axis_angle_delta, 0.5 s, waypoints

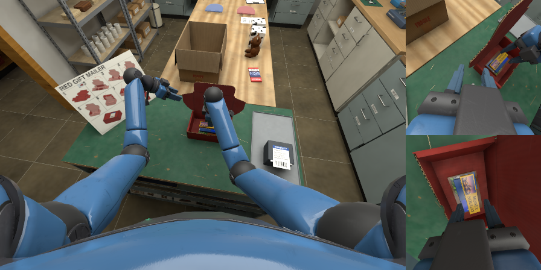R 608 -45 104, 21 -2 -98, 96 -18 21, 48. L 691 132 203, 30 -65 -70, -90 -44 2, 42. Base. Head 0 58. Camera 101 0 769, 53 0 -85, 0 -100 0

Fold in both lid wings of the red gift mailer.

right position: -3.4 -9.4 13.0; rotation: 0.75 -0.52 -0.40 32.1; gripper: 4.2
left position: -0.1 0.0 0.1; rotation: -0.03 -1.00 0.00 0.5
base: 0.0 0.0 0.0
